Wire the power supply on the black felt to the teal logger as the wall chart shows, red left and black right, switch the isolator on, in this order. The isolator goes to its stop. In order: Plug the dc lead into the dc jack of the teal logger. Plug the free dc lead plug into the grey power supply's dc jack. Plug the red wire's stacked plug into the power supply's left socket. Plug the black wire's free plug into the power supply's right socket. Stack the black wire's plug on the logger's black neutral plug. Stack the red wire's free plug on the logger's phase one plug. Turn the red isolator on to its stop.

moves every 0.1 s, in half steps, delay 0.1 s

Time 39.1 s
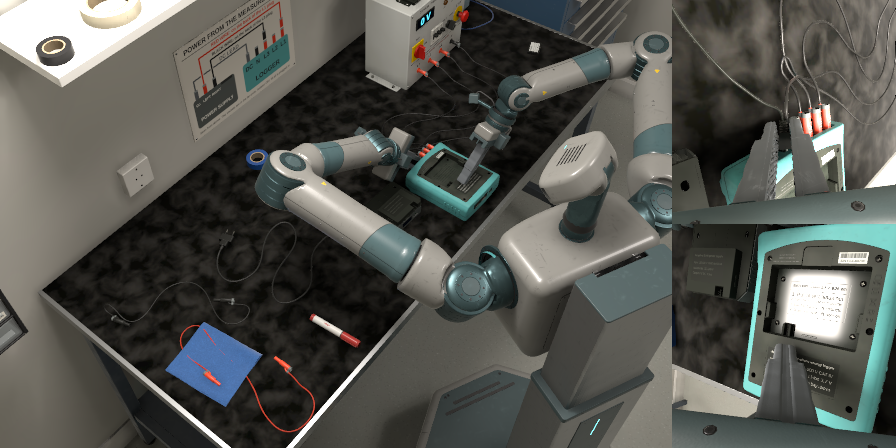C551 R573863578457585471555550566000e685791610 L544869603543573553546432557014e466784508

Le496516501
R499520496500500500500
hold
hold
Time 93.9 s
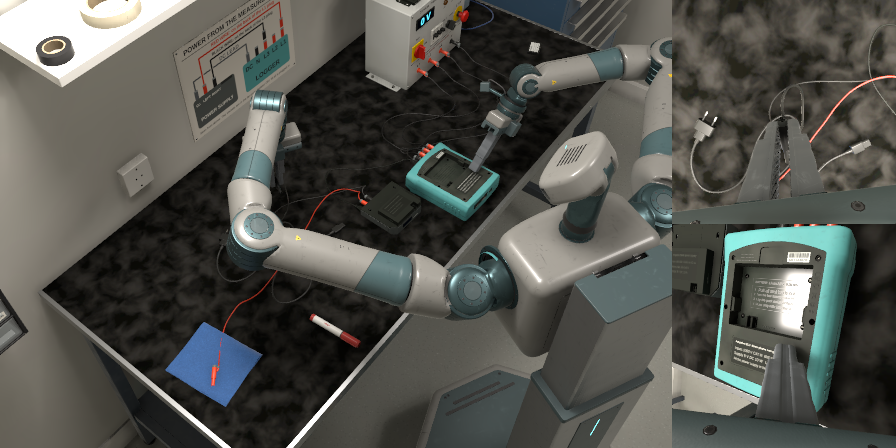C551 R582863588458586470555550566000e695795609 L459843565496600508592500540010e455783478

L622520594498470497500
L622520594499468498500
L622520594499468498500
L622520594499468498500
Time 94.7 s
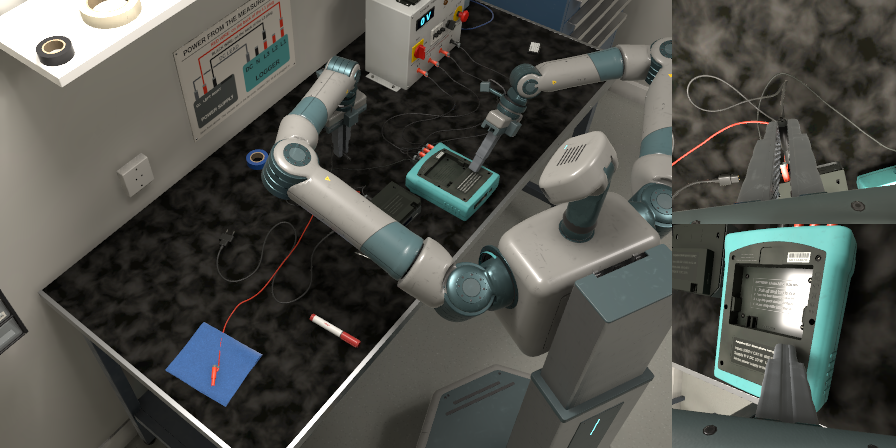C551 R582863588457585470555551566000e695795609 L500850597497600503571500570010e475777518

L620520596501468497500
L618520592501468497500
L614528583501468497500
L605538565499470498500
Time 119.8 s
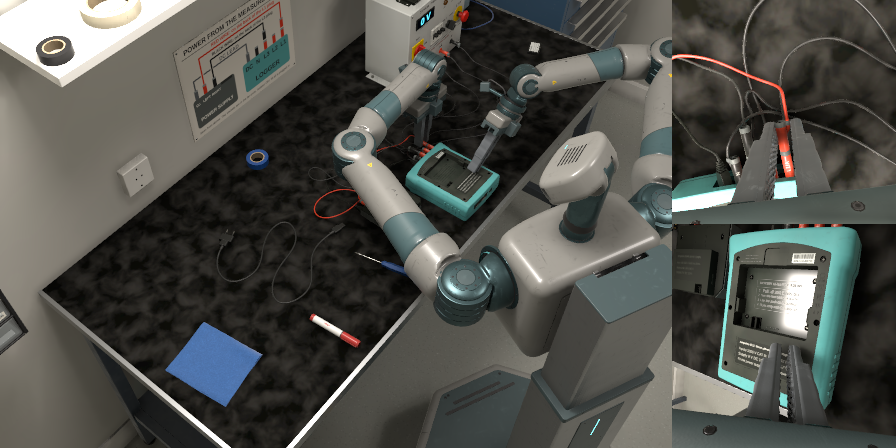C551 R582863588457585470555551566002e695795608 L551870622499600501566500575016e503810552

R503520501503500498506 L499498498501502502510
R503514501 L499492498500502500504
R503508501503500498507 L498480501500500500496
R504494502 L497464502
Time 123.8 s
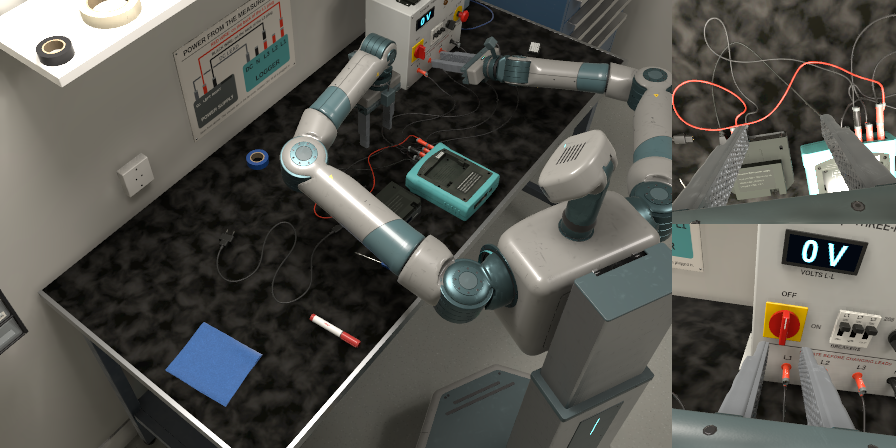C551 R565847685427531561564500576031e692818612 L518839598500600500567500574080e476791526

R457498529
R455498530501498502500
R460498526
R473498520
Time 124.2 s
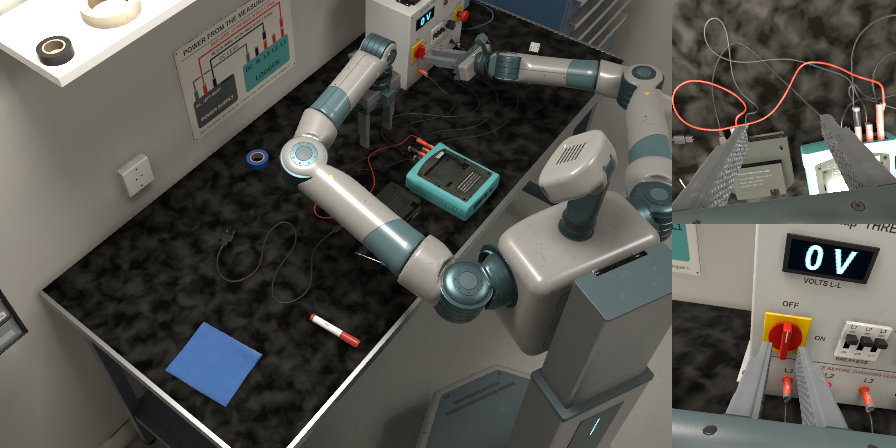C551 R558847690427531561564500577027e684818613 L517839598500600500567500574080e476791526

R480496513
R491498508500502500500
hold
R499498498
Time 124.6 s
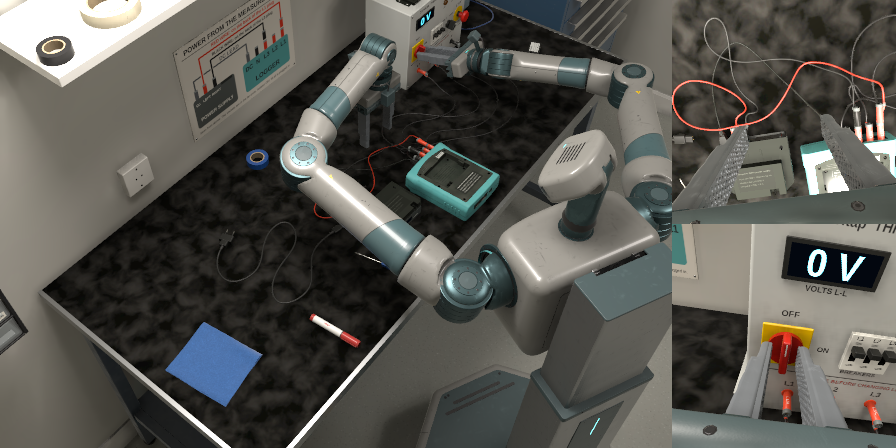C551 R555847693427531561564500577027e680817614 L518839598500600500567500574080e476791526

R501496497500500500473
hold
hold
hold
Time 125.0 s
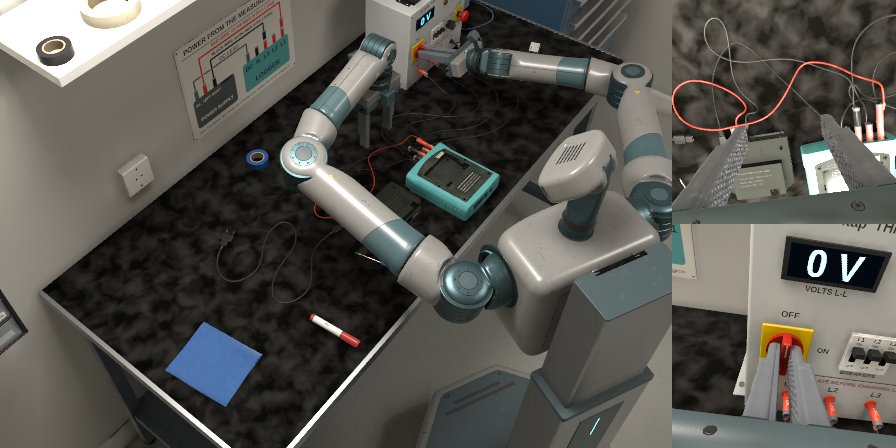C551 R555847693427531561564500577009e680817614 L518839598500600500567500574080e476791526

hold
hold
R499498496488500510500
R499498496470500524500
R498498494446500545500
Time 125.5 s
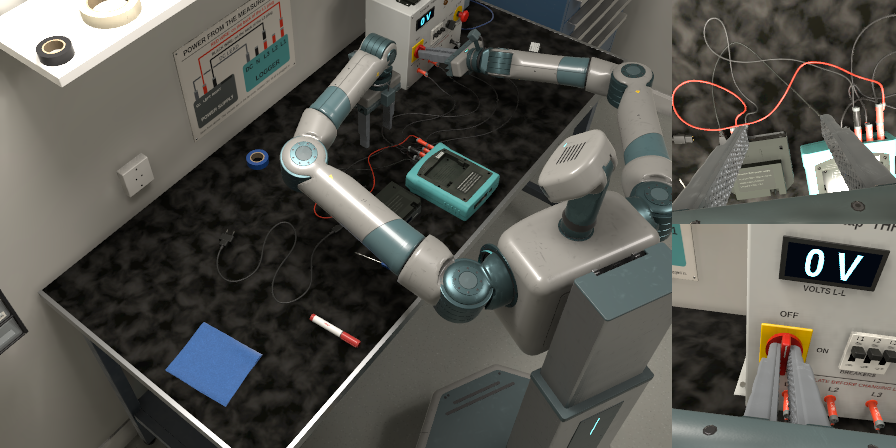C551 R555847693425531559564508577009e681817614 L518839598500600500567500574080e476791526

R498500494427500560500
R498498494418502568500
R498498494418502568500e471432500
R498498494420502567500
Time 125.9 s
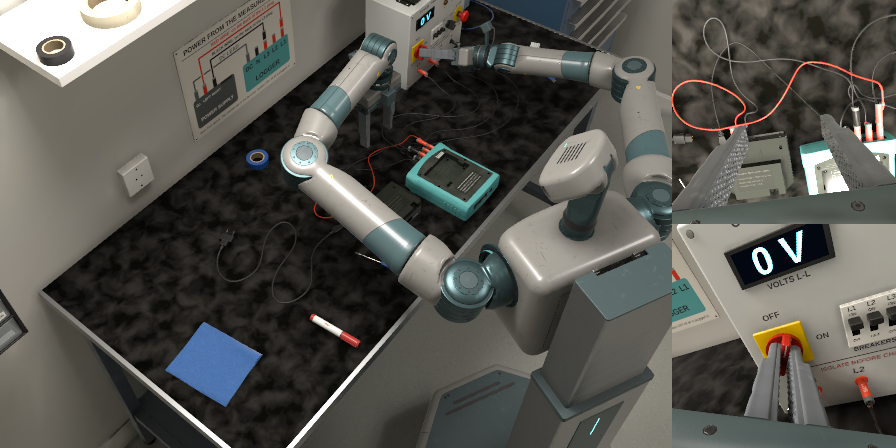C551 R555847694415524546550561561009e680808614 L518839598499600500567500574080e476791526

R498498494416502569500
R498498494416502569500
R498498494421500566500
R498498494434500556500
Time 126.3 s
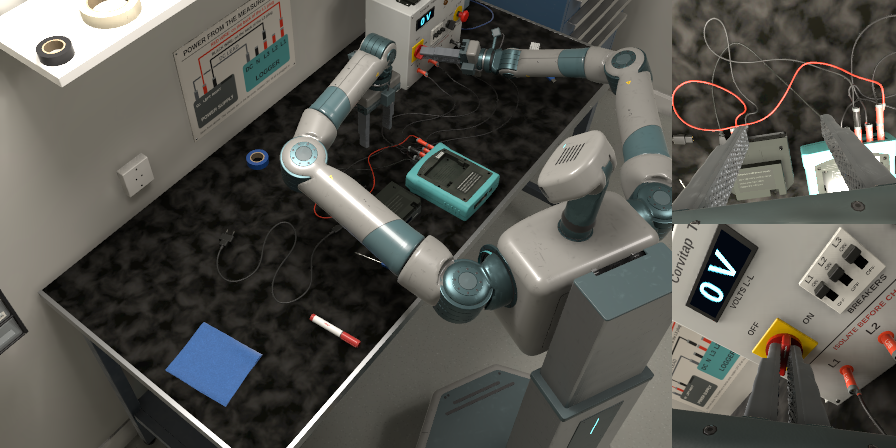C551 R555847694408509538519595523009e676808614 L518839598500600500567500574080e476791526

R498496494449500543500
R498496494467500529500
R498496494482500517500
hold
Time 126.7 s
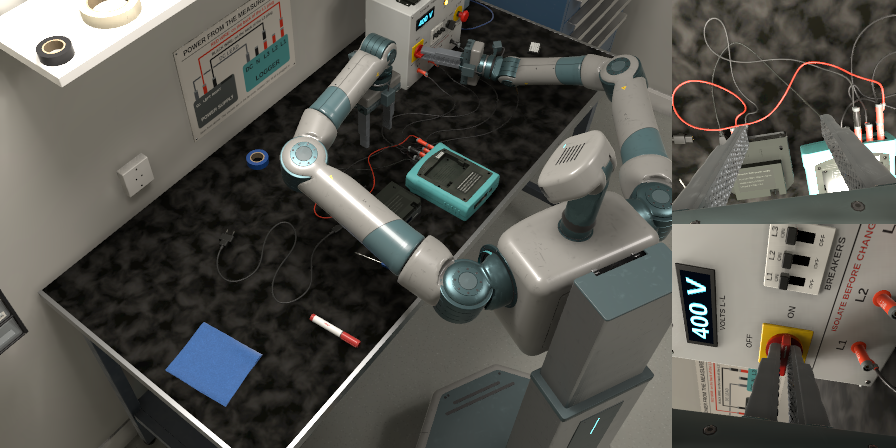C551 R555847694407500537500600500009e675812614 L518839598500600500567500574080e476791526

hold
hold
R498496494498500504504
R498496494498500504510
R498496494498500504505
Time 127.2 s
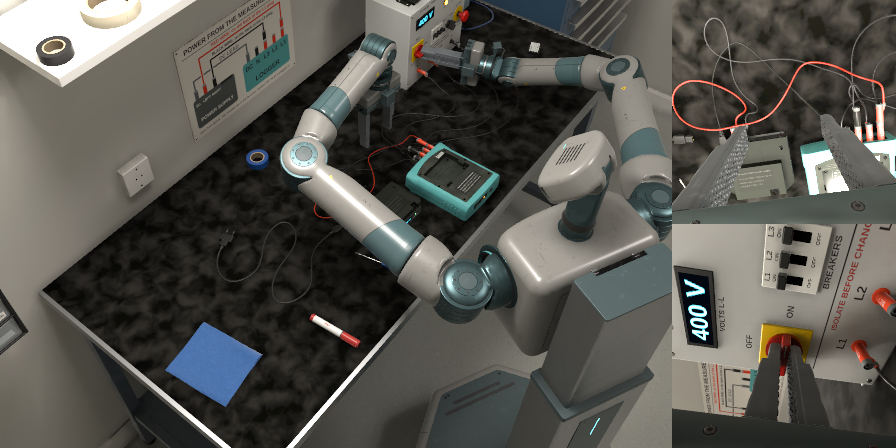C551 R555847693407500537500600500019e675812614 L518839598500600500567500574080e476791526

R501500497500502500506
R504498495
R509498489502500499505
R518498481
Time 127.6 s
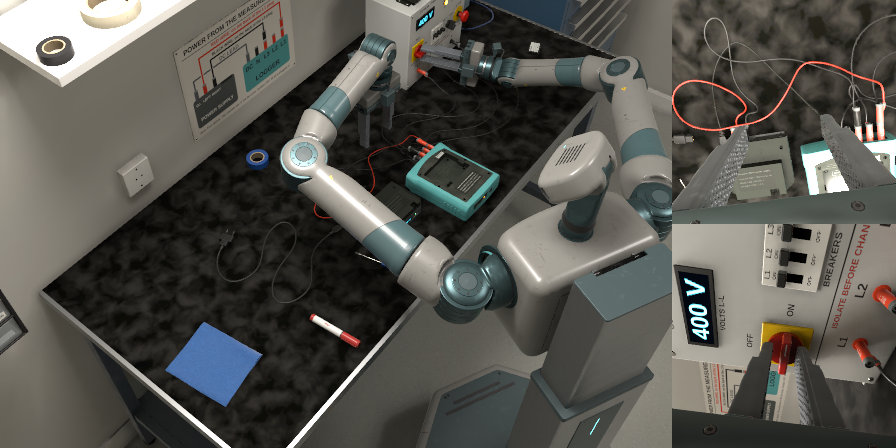C551 R555847693407500538499600499030e676813614 L517839598500600500567500574080e476791526

R528496474
R537494466
R545492459502500499505
R551488454e562490488
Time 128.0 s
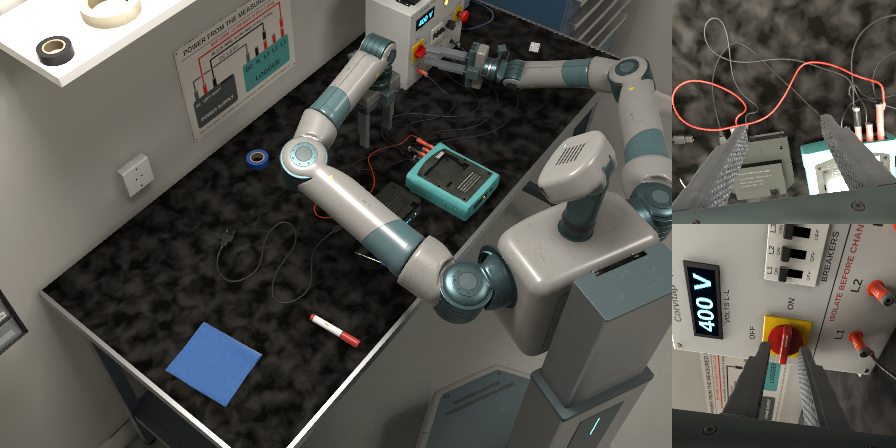C551 R560847689407500538499600500035e685813613 L518839598500600500567500574080e476791526

R555482452500500500506
R555472449
R555468449500498500507
R555462449
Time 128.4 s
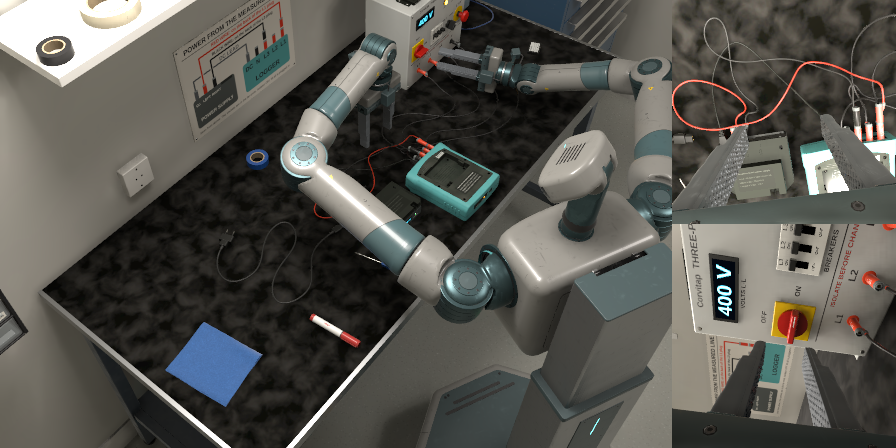C551 R569844682408500538500600500048e698811610 L518839598500600500567500574080e476791526

R555460449502498499506
R557460448
R556460447500500500507
R557460448e563482468
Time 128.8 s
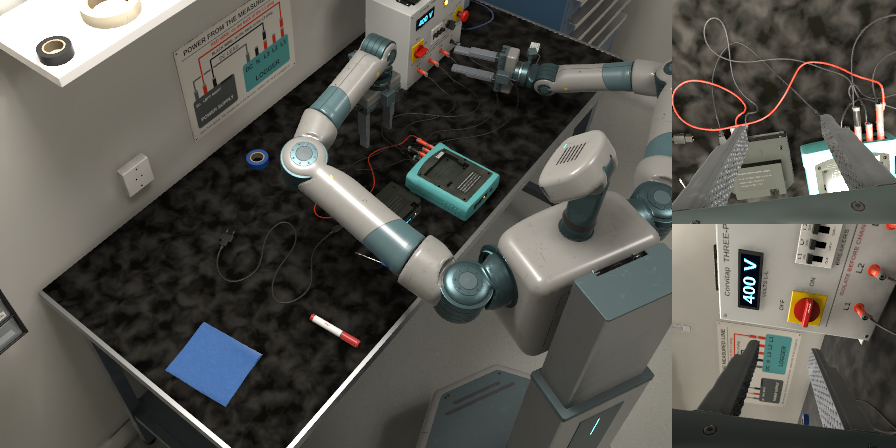C551 R579838674407500538500600500061e711808604 L518839598500600500567500574080e476791526

R554460448501500502507e563484465
R556460447
R554460448500498500506
R555460449
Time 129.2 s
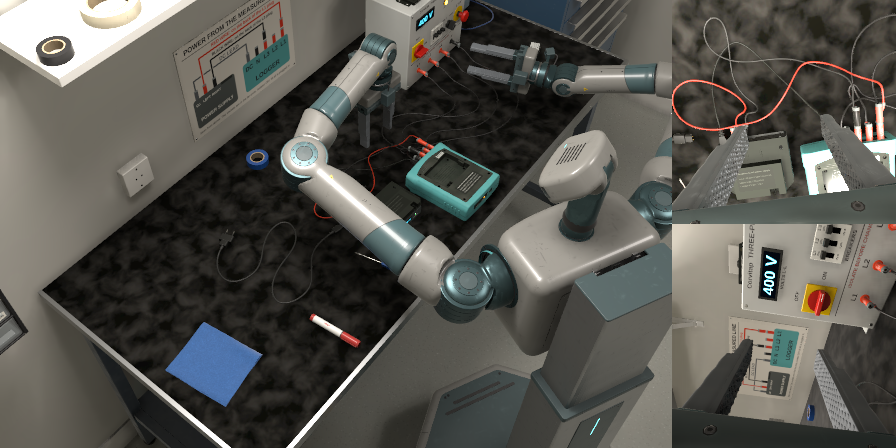C551 R588832665408500538500600500074e723806598 L518839598500600500567500574080e476791526

R554460450500498500504
R549464454
R540468459
R530476469
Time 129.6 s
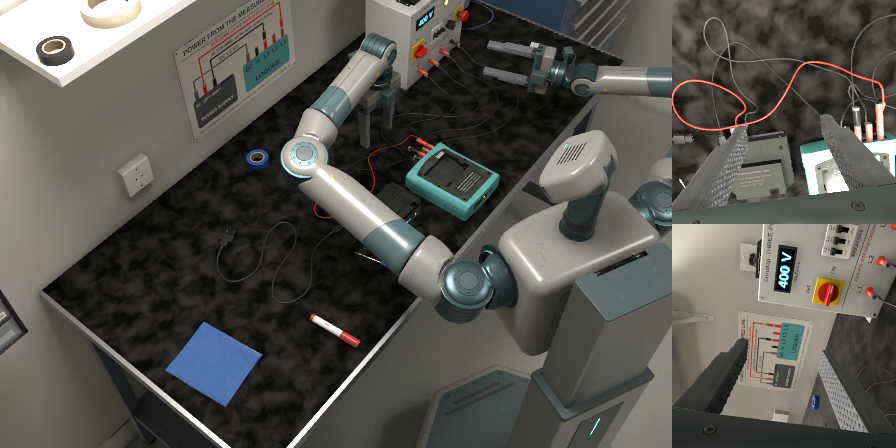C551 R598826658407500538500600500078e733806590 L518839598500600500567500574080e476791526

R518482476
R509490485
R503494491500500500503
hold
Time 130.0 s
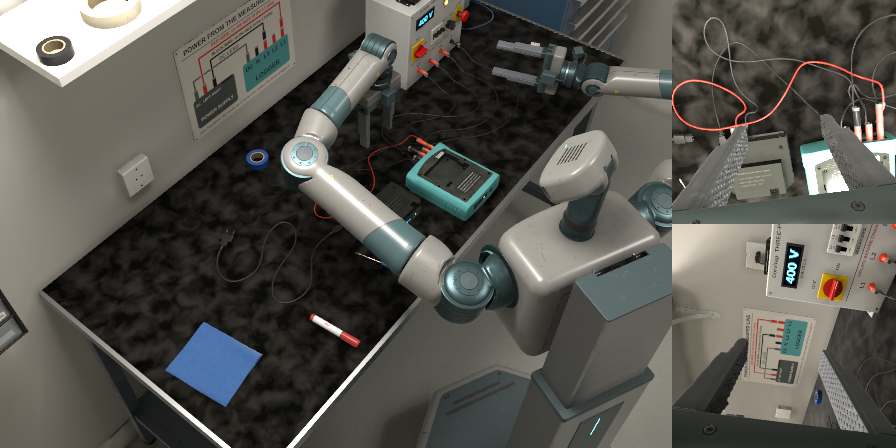C551 R601823655407500538500600500078e736806587 L518839598500600500567500574080e476791526

hold
hold
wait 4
R495498496
hold
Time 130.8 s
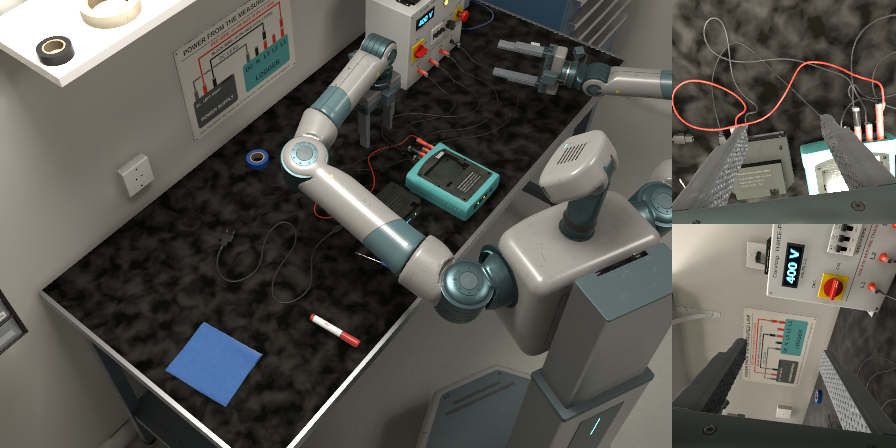C551 R601823655407500538500600500081e736806587 L518839598500600500567500574080e476791526

hold
hold
hold
hold
